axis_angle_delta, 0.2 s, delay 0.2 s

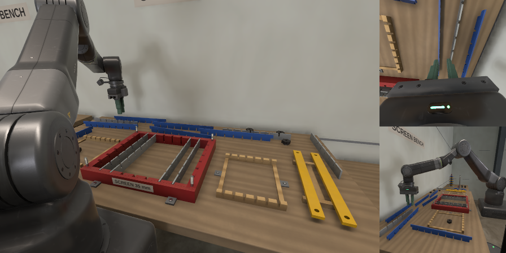R 675 340 94, -1 -1 -100, 98 21 -1, 20. Base. Camera -61 -279 345, 88 30 -36, 31 -95 -2

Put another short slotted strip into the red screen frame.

position: 3.0 3.7 -3.3; rotation: 0.04 -0.06 -1.00 11.6
base: 0.0 0.0 0.0
